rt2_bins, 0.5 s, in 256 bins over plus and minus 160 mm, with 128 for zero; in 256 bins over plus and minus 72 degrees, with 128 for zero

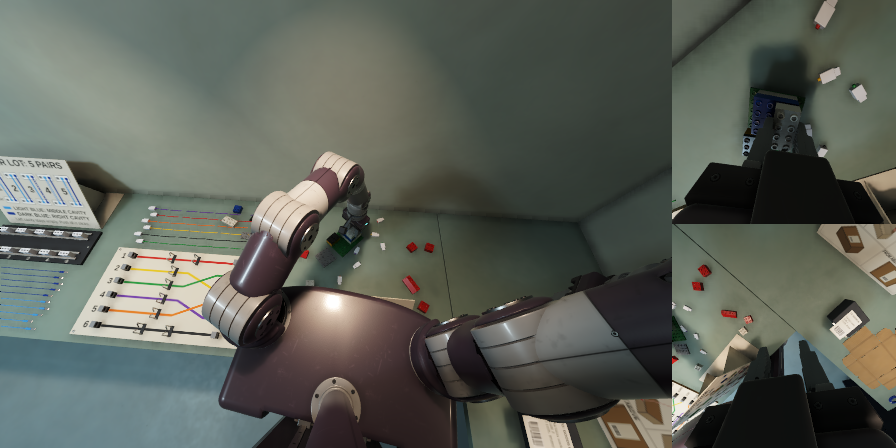R 192 -427 403, 0 -1 -100, -49 -87 1, 42. L 476 38 71, 0 0 -100, -55 -83 0, 30. Base. Head 12 60. Camera 7 12 926, 49 10 -87, 21 -98 0

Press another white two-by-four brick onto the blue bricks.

0 128 128 128 128 128 128 140 128 128 123 128 128 128 255 128 128 128 128 128
